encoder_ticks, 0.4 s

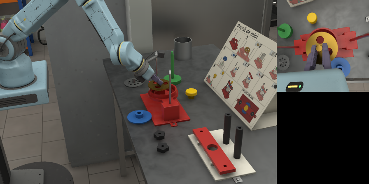R joints 26 46 -16 99 87 42 48, 622 -318 116, 70 3 -71, 4 -100 0, 15. Torso joints 529. Base. Camera 301 -1507 736, 17 86 -47, 97 -22 -5
2345,2571,1864,3174,3033,2521,2596,15,529,0,0,2048

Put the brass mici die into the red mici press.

2343,2586,1865,3145,3002,2527,2627,0,529,0,0,2048
